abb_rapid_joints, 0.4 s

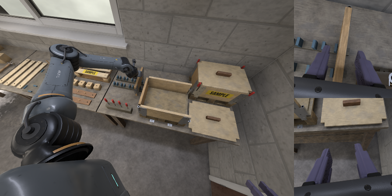R joints 55 87 -68 116 -36 7 -107, 488 -341 317, 50 50 -71, 71 -71 0, 44. L joints 90 73 -120 92 -35 -33 -43, 546 582 210, 51 39 -77, 60 -80 -1, 48. Torso joints 553. Base. Head 50 60. Camera 203 51 870, 32 38 -87, 77 -64 0
T_ROB_R: MoveAbsJ [54.6,87.4,-67.6,116.2,-36.2,6.7,-107.3], vmax, fine, tool0;
T_ROB_R: g_MoveTo 44.5;
T_ROB_L: MoveAbsJ [90.3,73.2,-119.8,91.7,-34.7,-32.5,-43.0], vmax, fine, tool0;
T_ROB_L: g_MoveTo 48.4;
Set_torso [553.5];
Set_base [0.0,0.0,0.0];
Set_head [49.9,60.1];

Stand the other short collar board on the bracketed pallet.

T_ROB_L: MoveAbsJ [86.4,70.1,-120.5,86.9,-29.9,-30.8,-43.4], vmax, fine, tool0;
